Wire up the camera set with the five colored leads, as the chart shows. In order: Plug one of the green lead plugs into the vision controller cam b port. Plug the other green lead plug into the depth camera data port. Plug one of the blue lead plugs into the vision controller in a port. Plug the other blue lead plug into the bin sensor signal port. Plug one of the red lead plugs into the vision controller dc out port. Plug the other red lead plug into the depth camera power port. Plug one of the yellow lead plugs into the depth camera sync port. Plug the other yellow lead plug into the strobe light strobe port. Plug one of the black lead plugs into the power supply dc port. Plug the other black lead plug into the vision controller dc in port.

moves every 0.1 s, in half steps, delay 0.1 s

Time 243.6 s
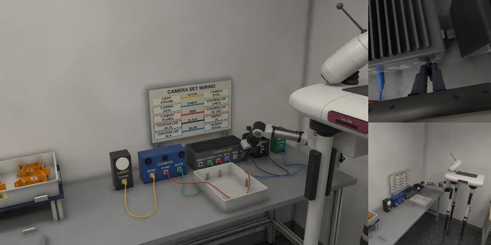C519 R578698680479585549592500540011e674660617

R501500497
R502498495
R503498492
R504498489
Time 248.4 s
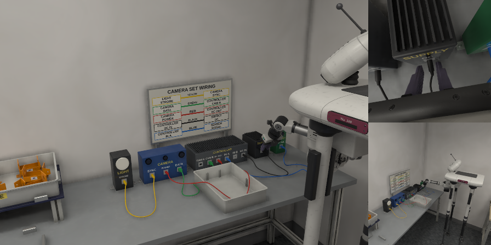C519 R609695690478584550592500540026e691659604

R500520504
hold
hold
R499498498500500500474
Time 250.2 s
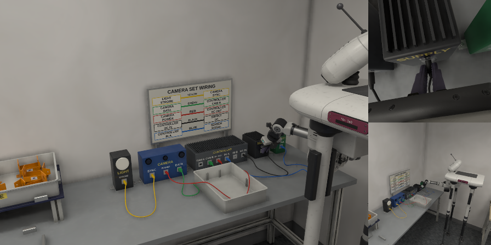C519 R609698691479585549592500539011e689660605

R500502500
R501500497
hold
hold
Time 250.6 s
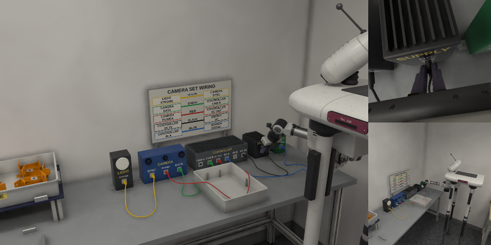C519 R609698691478584550592500540011e690661604

R501500497500500500515
hold
hold
hold
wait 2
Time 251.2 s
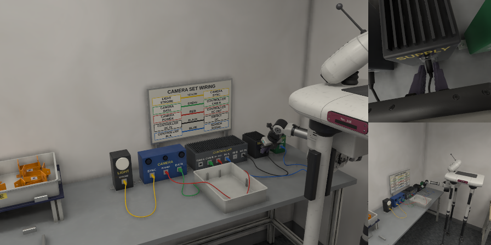C519 R609699691478584550592500540024e690661604

R501490497
R503470492
R507448482e514470496
R514432468e523462488
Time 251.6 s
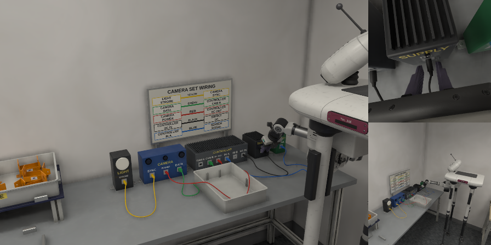C519 R609696690478584550592500540026e691660604

R519426454e530464478
R526432440e537472466
R528440435e539474461
R528442435
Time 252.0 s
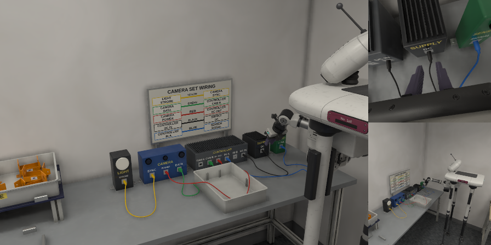C519 R613681681479584551592500540026e697653599

R523452444
R518466457
R510480474
R506490489
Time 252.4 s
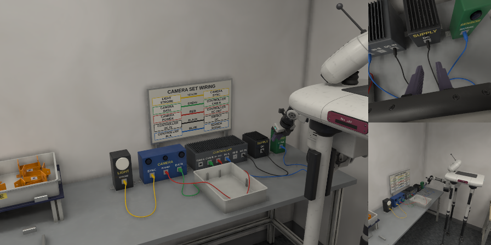C519 R619671669479584551592500540026e704649592

hold
hold
hold
hold
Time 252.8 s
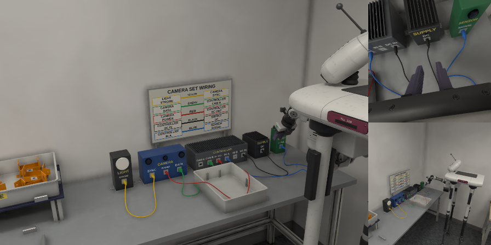C519 R619669667479584550592500540026e704648591

hold
hold
hold
hold
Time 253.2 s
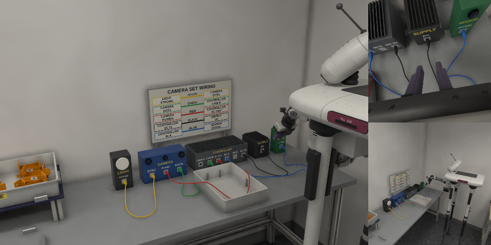C519 R619669667479584550592500540026e704648591

hold
hold
hold
hold
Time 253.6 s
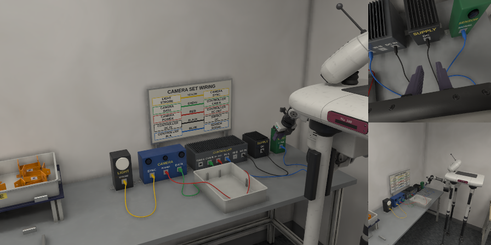C519 R619669667479584550592500540026e704648591

done
